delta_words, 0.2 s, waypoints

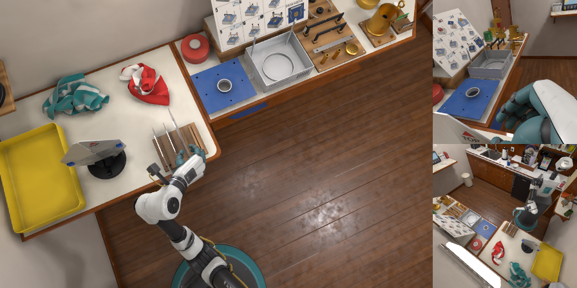R -93 892 236, -23 70 68, 92 -8 39, 19, tips 15 30 124, 22 64 126, 4 64 125, -13 63 121, -27 65 109. Base. Camera 1133, 0 96 28, 100 0 0

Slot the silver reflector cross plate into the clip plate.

R left 2 down 3 away 3 tipaway 0t501500500i500500500m500500500r500500500l500500500 B500500500
